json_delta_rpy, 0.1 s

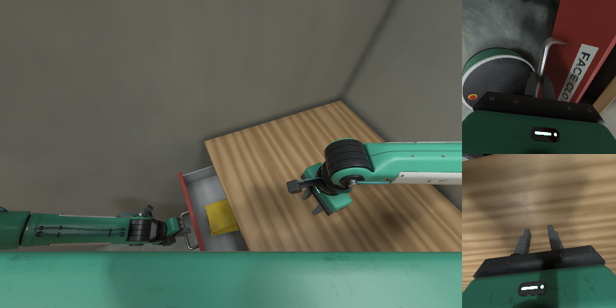R 339 -221 977, 0 0 -100, 92 39 0, 36. L 334 177 699, 20 -51 -84, 32 -77 55, 12. Base. Head 0 54. Camera 126 0 1512, 58 0 -81, 0 -100 0

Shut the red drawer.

{"left": {"position": {"x": 3.7, "y": -9.1, "z": 0.0}, "grip": 0.00}}
